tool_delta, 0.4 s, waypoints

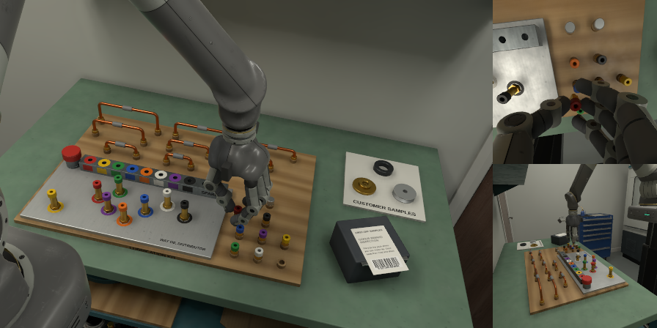R 44 651 620, 7 100 -3, 93 -8 -36, 12, tips 0 -18 176, 30 9 177, 0 17 179, -30 7 177. Base. Camera 758, 6 65 75, 100 -9 0

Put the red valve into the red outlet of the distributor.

R523357475500503454488t500503499i500500500m500495499r500500500
